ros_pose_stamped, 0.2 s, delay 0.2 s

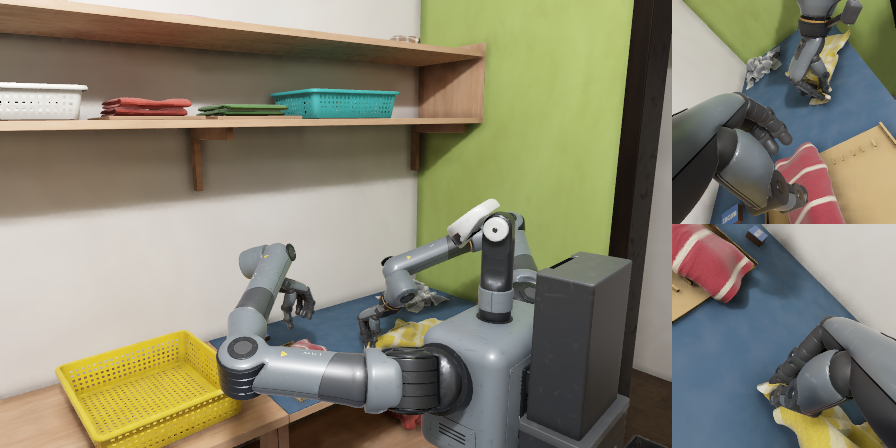R 512 -138 30, 1 0 -100, 100 0 1, 0, tips 16 38 124, 24 51 125, 6 52 126, -13 47 121. L 568 82 157, 2 -10 -100, -14 99 -10, 47, tips 17 -15 124, 26 -78 125, 6 -78 124, -15 -78 121. Base. Camera -389 834 663, 72 -67 -20, -69 -73 -2
right_pose: {position: {x: 0.5121, y: -0.1377, z: 0.0303}, orientation: {x: 0.708, y: 0.706, z: 0.002, w: 0.003}}
right_gripper: {position: 0.0000}
right_thumb: {thumb_x: 0.0158, thumb_y: 0.0381, thumb_z: 0.1245}
right_index: {index_x: 0.0238, index_y: 0.0511, index_z: 0.1251}
right_middle: {middle_x: 0.0056, middle_y: 0.0519, middle_z: 0.1260}
right_ring: {ring_x: -0.0126, ring_y: 0.0472, ring_z: 0.1205}
left_pose: {position: {x: 0.5679, y: 0.0821, z: 0.1572}, orientation: {x: -0.069, y: 0.996, z: -0.048, w: 0.005}}
left_gripper: {position: 0.0467}
left_thumb: {thumb_x: 0.0169, thumb_y: -0.0148, thumb_z: 0.1240}
left_index: {index_x: 0.0264, index_y: -0.0779, index_z: 0.1246}
left_middle: {middle_x: 0.0056, middle_y: -0.0782, middle_z: 0.1245}
left_ring: {ring_x: -0.0153, ring_y: -0.0778, ring_z: 0.1214}
base: {forward: 0.0000, left: 0.0000, turn_left: 0.000}

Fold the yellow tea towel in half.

right_pose: {position: {x: 0.5114, y: -0.1317, z: 0.0302}, orientation: {x: 0.708, y: 0.706, z: 0.001, w: 0.003}}
right_thumb: {thumb_x: 0.0189, thumb_y: 0.0589, thumb_z: 0.1169}
right_index: {index_x: 0.0227, index_y: 0.0393, index_z: 0.1199}
right_middle: {middle_x: 0.0056, middle_y: 0.0450, middle_z: 0.1225}
right_ring: {ring_x: -0.0131, ring_y: 0.0470, ring_z: 0.1205}
left_pose: {position: {x: 0.5686, y: 0.0802, z: 0.1588}, orientation: {x: -0.042, y: 0.998, z: -0.041, w: 0.001}}
left_gripper: {position: 0.0469}
left_thumb: {thumb_x: 0.0169, thumb_y: -0.0151, thumb_z: 0.1240}
left_index: {index_x: 0.0267, index_y: -0.0779, index_z: 0.1247}
left_middle: {middle_x: 0.0056, middle_y: -0.0780, middle_z: 0.1245}
left_ring: {ring_x: -0.0151, ring_y: -0.0781, ring_z: 0.1214}
base: {forward: 0.0001, left: 0.0000, turn_left: 0.000}
